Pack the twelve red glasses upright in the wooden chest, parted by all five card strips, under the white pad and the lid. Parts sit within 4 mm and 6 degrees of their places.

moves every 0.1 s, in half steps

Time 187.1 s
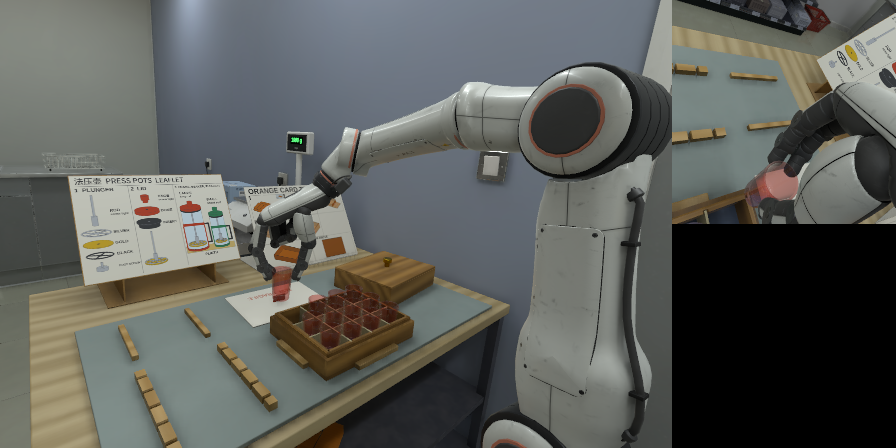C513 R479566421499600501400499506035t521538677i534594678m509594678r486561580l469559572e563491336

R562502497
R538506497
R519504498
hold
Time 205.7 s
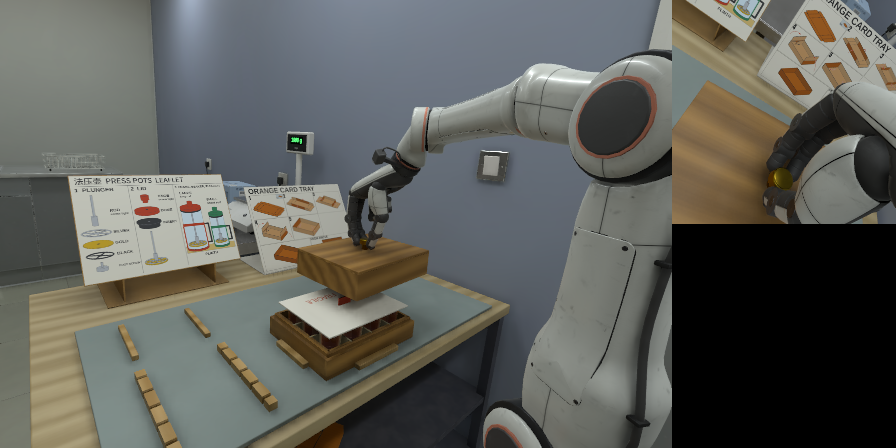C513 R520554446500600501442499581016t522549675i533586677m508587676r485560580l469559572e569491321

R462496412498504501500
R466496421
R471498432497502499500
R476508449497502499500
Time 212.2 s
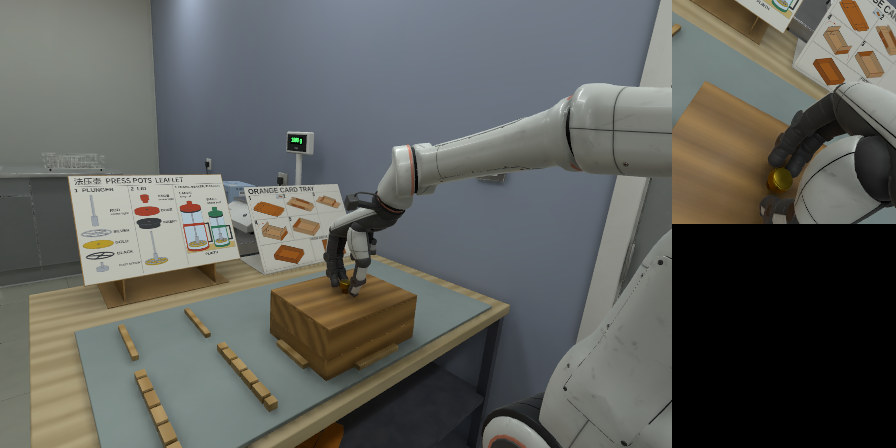C513 R511571424498600501446498584032t521540676i534593678m508593677r486557589l469556580e577494305

Rr500501505l500501504
Rr500500503l501500502
R500498500t500497500i500503500m501503500r500500503l501499503
R500488500t500492500i500509500m501508500r500499502l501499502
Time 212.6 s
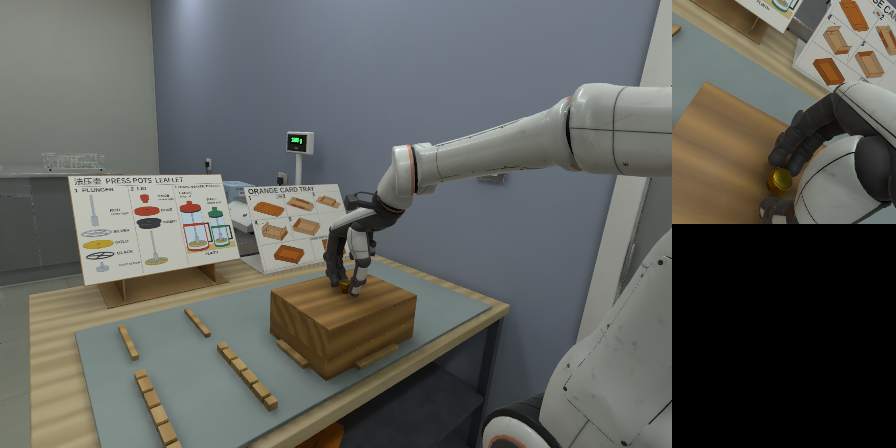C513 R511571424498600501446498584037t521537677i534595678m509596678r486558593l470556584e577494305

R500476500t500487500i500514500m500513500
R500454500t501485500i500515500m500515500
R502436499
R505422496
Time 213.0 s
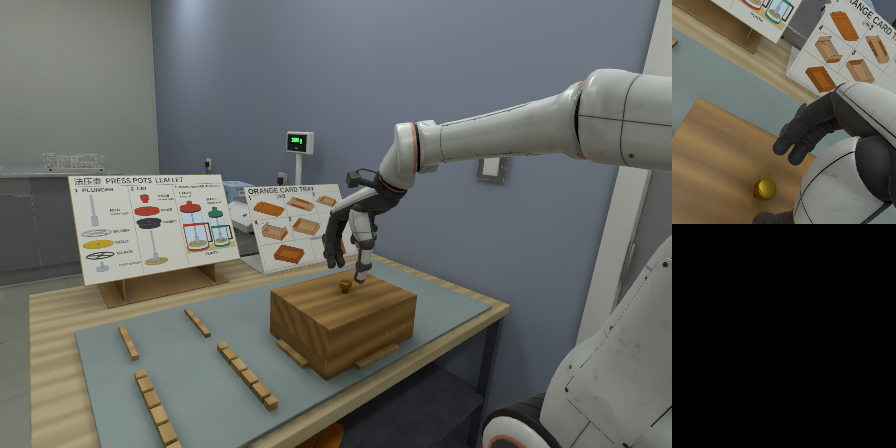C513 R511560424498600501446498584069t522522677i534612678m509612678r486557594l470556584e578495304

R509416492
R512422486
R513434486
R510452489
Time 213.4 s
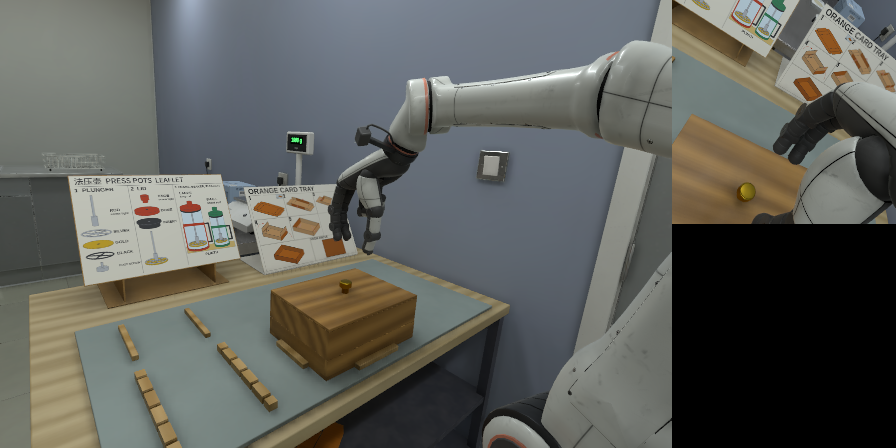C513 R513544421498600502446497584070t522521677i534612678m509612678r486557594l470556584e579496302

R506470493
R503486497
hold
hold
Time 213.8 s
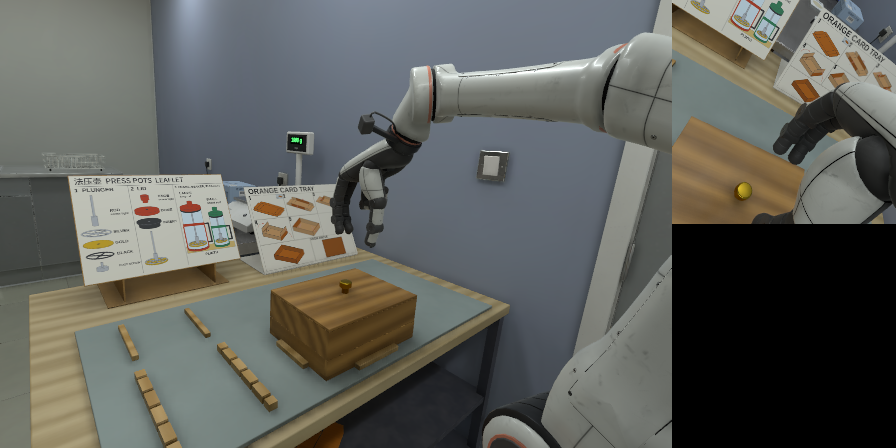C513 R514541420498600501446498584070t522521677i534612678m509612678r486557594l470556584e579496301

hold
hold
hold
hold
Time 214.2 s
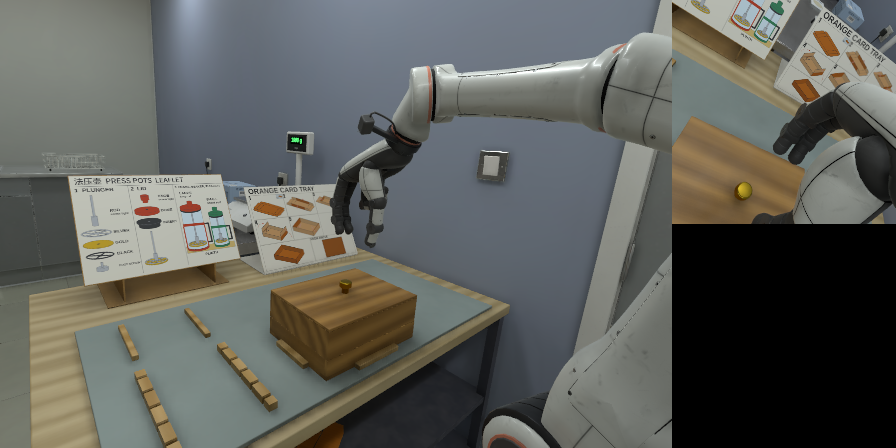C513 R514541420498600501446498584070t522521677i534612678m509612678r486557594l470556584e579496302

hold
hold
hold
hold
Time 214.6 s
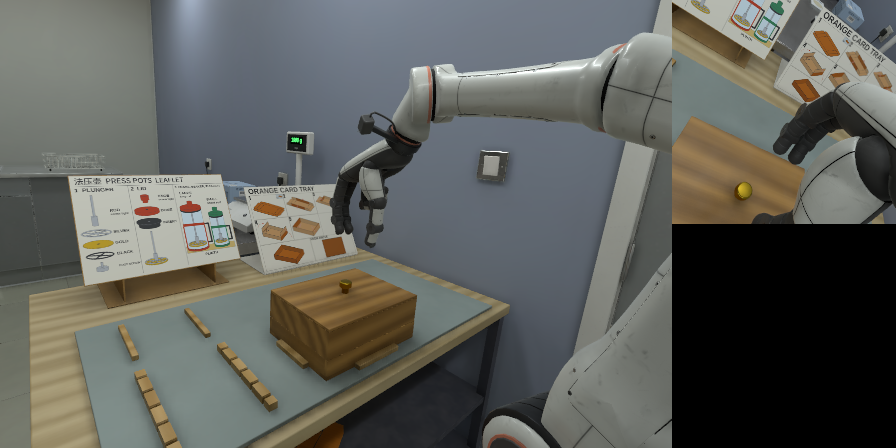C513 R514541420498600501446498584070t522521677i534612678m509612678r486557594l470556584e579496302

done
